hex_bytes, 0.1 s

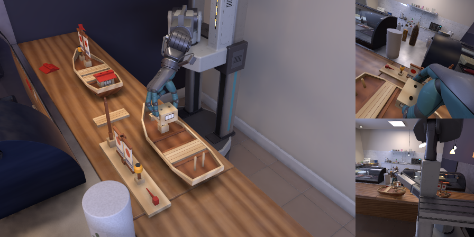R -42 601 863, 19 94 -28, -84 1 -54, 59, tips 15 9 122, 23 83 123, 7 83 123, -8 29 64, -17 31 57. Base. Camera 787, 0 60 80, 100 0 0

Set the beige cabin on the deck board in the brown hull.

80080080080080080085D8008008008008008008008008008008008008008008007F59147FF
